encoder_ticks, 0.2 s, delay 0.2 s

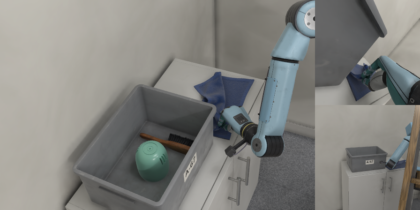R joints -52 57 41 115 64 -99 -28, 494 483 48, 60 11 -79, 78 14 61, 0, tips 16 35 124, 25 45 124, 8 47 126, -10 43 56, -22 42 51. Torso joints 569. Camera -362 855 1099, 69 -12 -71, -29 -95 -11
1458,2696,2519,3355,2778,920,1733,0,16,35,124,25,45,124,8,47,126,-10,43,56,-22,42,51,569

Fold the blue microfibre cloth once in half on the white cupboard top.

1401,2714,2482,3306,2866,900,1766,0,17,56,116,20,37,121,5,38,119,-10,43,56,-21,42,51,569
